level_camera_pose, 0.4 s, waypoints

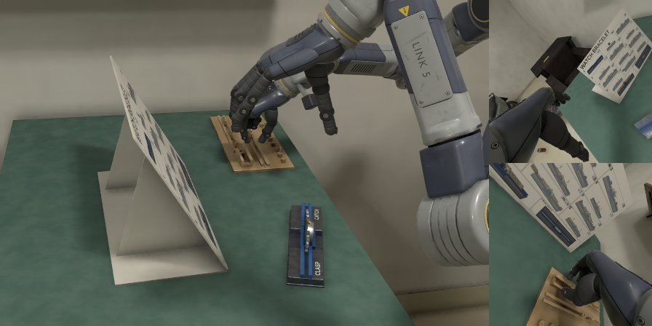R 43 595 1347, -4 95 30, -99 -1 -11, 7, tips 15 31 125, 15 62 126, 7 44 74, -10 40 66, -21 39 60. L 65 334 811, 0 100 0, 99 0 -16, 96, tips 15 12 123, 21 -106 124, 4 -106 125, -13 -107 122, -28 -104 102. Base. Camera 676, 1 44 90, 100 -3 0
R511649587496595530401499489007t500500500i500500500m500500500r500500500l500500500 L516583453500600500599500484096t500500500i500500500m500500500r500500500l500500500 B500500500

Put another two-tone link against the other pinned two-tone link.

R500652612492593537402500479006t500499500i500499500m500499500
